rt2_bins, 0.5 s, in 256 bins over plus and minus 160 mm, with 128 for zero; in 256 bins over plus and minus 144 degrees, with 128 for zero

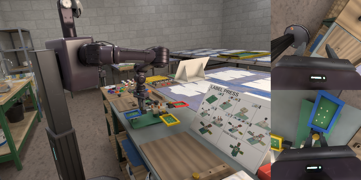R 399 -152 105, 0 1 -100, 1 100 1, 24. L 356 289 212, 0 0 -100, 100 5 0, 70. Base. Camera -350 -961 575, 63 72 -29, 73 -67 -9

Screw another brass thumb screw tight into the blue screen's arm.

0 128 127 128 128 128 128 173 128 128 128 128 128 128 92 128 128 128
